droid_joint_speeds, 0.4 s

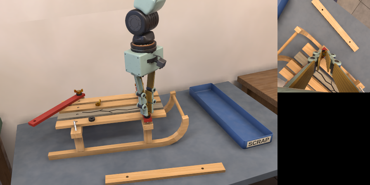R joints -19 33 120 0 28 -169, 641 209 198, -1 0 -100, -13 99 0, 17. Torso joints 146. Base. Camera -97 773 764, 72 -51 -47, -61 -79 -5

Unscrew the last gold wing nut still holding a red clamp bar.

[0.00, 0.00, 0.00, 0.01, -0.01, -0.07, 0.92, 0.000, 0.000, 0.000, 0.000]
